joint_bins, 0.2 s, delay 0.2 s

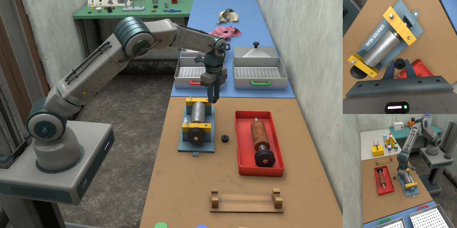R joints -21 48 29 73 -24 64 -94, 554 380 983, 1 0 -100, 55 84 1, 28. Torso joints 545. Camera 646 -730 1647, -20 81 -55, 98 20 -5

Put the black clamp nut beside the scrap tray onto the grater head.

132 129 146 138 115 128 68 0 128
